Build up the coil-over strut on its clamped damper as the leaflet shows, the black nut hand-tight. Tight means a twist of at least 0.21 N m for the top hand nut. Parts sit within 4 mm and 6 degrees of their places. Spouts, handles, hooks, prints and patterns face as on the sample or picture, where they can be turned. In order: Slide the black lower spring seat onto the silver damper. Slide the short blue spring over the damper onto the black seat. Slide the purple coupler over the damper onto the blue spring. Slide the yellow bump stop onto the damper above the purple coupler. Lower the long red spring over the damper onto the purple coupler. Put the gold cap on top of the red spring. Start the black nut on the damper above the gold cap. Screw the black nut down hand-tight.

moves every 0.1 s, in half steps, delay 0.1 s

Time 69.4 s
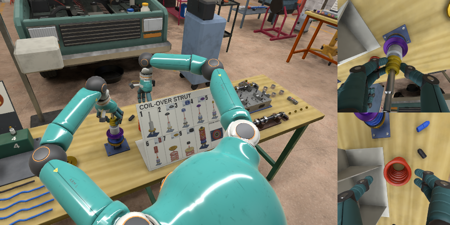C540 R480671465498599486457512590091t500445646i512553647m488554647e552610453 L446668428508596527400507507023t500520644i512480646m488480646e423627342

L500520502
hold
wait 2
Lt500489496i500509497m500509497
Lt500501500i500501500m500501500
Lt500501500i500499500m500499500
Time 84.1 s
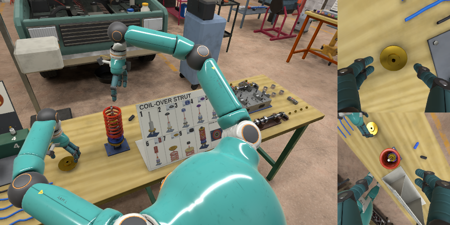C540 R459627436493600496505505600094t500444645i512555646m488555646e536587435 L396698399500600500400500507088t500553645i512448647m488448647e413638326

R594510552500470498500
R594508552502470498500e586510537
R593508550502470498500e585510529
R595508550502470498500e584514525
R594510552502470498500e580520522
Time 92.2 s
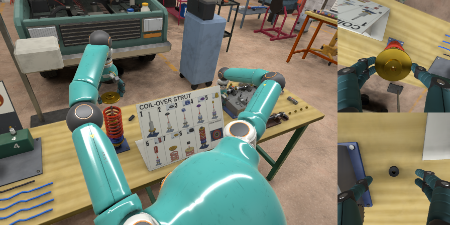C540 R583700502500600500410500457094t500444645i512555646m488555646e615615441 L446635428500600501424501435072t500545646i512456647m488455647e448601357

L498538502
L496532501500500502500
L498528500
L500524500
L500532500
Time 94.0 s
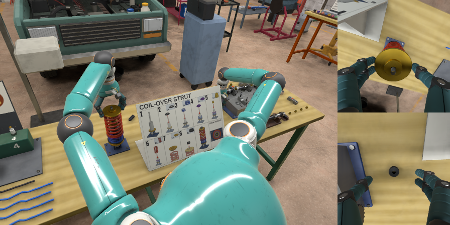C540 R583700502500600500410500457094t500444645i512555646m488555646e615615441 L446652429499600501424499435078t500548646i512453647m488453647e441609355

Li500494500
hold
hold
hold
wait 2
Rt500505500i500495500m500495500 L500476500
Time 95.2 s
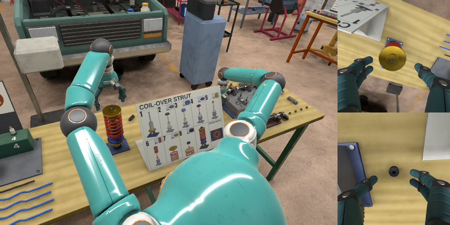C540 R583700502500600500410500457069t500456645i512541646m488542646e615615441 L446639427499600501424499435092t500555646i512447647m488446647e445603355

Rt500506500i500489500m500488500 L466508410e419472406
Rt500511500i500495500m500495500 L465514402e424480399
Rt500512500i500496500m500495500 L467514401e431498402
Rt500501500m500498500 L467516401e439508405
Rt500507499i500491499m500491499 L465516404498500500500e451506406
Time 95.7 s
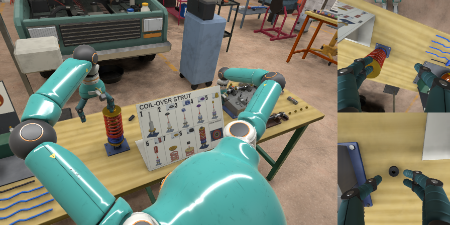C540 R583700502500600500410500457044t500467646i512529646m488528646e615615441 L437638404499600501424500435092t500555646i512447647m488446647e425597331

Rt500502500i500499500m500499500 L465514402e459508404
Rt500511498i500494499m500494499 L467518401e465512404
Rt500502500i500503500m500503500 L467516403
L465512404
Ri500503501 L465518404
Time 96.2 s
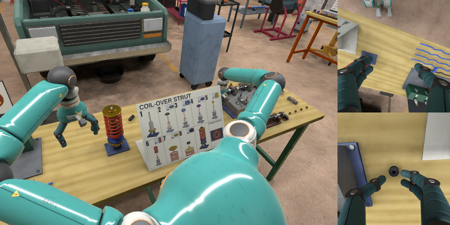C540 R583700502500600500410500457031t500475644i512523646m488523646e615615441 L428643377498600501424499435092t500555646i512447647m488446647e414600305

Rm500502501 L465516404
L465516404
L470514413
L474512425
L481508446
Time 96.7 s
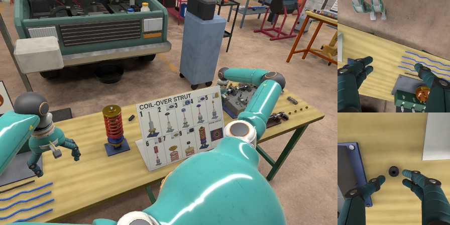C540 R583700502500600500410500457036t500473645i512526647m488527647e615615441 L419647351499600501424500435092t500555646i512447647m488446647e413604278

L488504467
L494502485
hold
hold
L500500500500500502500
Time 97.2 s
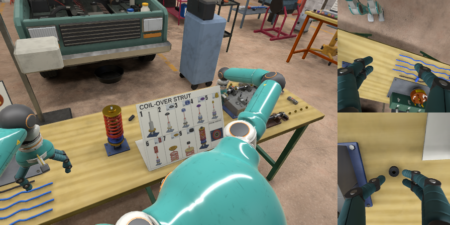C540 R583700502500600500410500457036t500473645i512526647m488527647e615615441 L416648343499600500424499435092t500555646i512447647m488446647e415606269

hold
R500508500
R502528500
R502544500
R500542500
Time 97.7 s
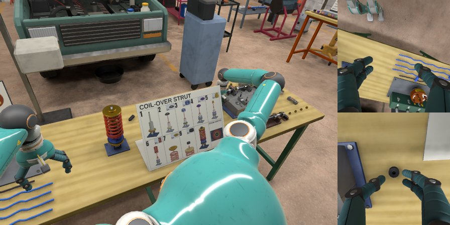C540 R583702502500600500410500457036t500473645i512526647m488527647e615615441 L416648343498600500424499435092t500555646i512447647m488446647e415606269

R500530500
R502516500
R500504500
hold
hold
Rt500506501i500493500m500493500
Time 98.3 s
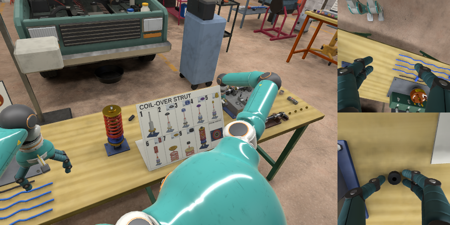C540 R583709502500600500410500457036t500473645i512526647m488527647e613616443 L416648343498600500424499435092t500555646i512447647m488446647e415606269

Rt500511501i500488500m500487500
Rt500512500i500488500m500487500
Rt500503499i500497499m500497499
Rt500507496i500496497m500496497
Rt500512494i500493496m500492496
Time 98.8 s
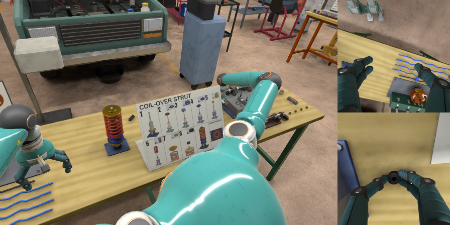C540 R583709502500600500410500457022t500480646i512518647m488519647e613616443 L416648343498600500424499435092t500555646i512447647m488446647e415606269

Rt500513495i500491497m500490497
Rm500490497
hold
hold
R500482500i500491497
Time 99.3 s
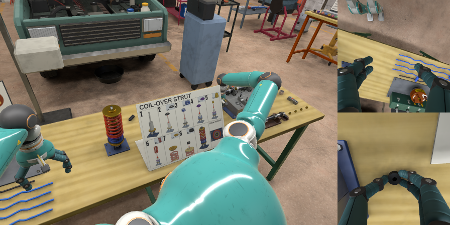C540 R583709502500600500410500457020t500481645i512518646m488519647e613616443 L416648343498600500424499435092t500555646i512447647m488446647e415606269

R500458500
R500432500502498500500 L500500500
R500412500500492500500
R500398500500482500500
R500392500500474500500
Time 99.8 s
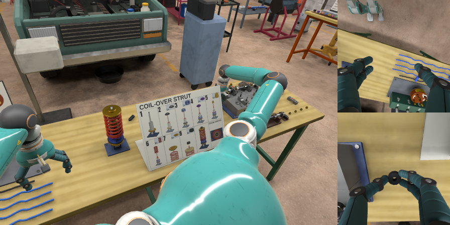C540 R583693502500600500412500453020t500481645i512518646m488519647e617614440 L416648343498600500424499435092t500555646i512447647m488446647e415606269

R500390500500470500500
R500388500500468500500
R498390498498466500500
R491394495498466500500
R478402489500466500500
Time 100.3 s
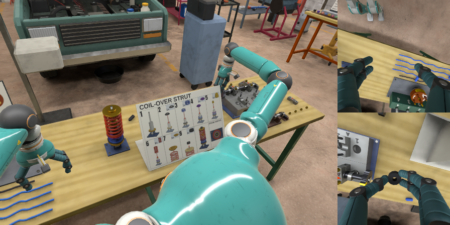C540 R583663502499600500430499429020t500481645i512518646m488519647e619611437 L416648343498600500424499435092t500555646i512447647m488446647e415606269

R463412481500464500500
R448428473500462500500
R433444464500462500500
R420462456500464500500
R409478451498466500500
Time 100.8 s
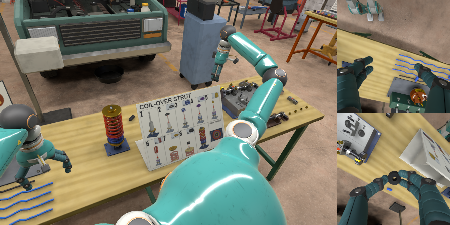C540 R567642493499600500461500408020t500481645i512518646m488519647e613609440 L416648343498600500424499435092t500555646i512447647m488446647e415606269

R404488448498468500500e466488517
R402494448498468500500
R402494446500468502500
R402498448498470500500
R404496448498470500500
